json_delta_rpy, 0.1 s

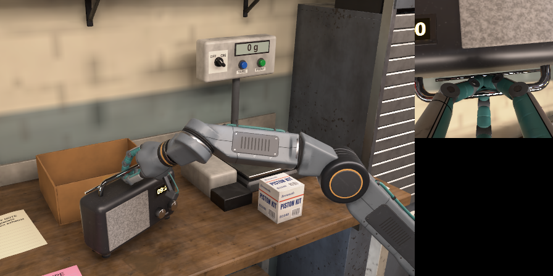R 564 579 189, 77 35 -53, -8 88 47, 0, tips 0 -7 148, 7 3 146, -5 3 147. Camera -396 927 676, 80 -48 -37, -51 -86 1

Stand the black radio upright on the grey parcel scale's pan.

{"arm": {"position": {"x": 0.8, "y": -3.5, "z": 9.4}, "grip": 0.20, "thumb": {"thumb_x": 0.0, "thumb_y": 1.3, "thumb_z": -2.0}, "index": {"index_x": -2.0, "index_y": -1.1, "index_z": -2.7}, "middle": {"middle_x": 2.0, "middle_y": -1.2, "middle_z": -2.7}}}
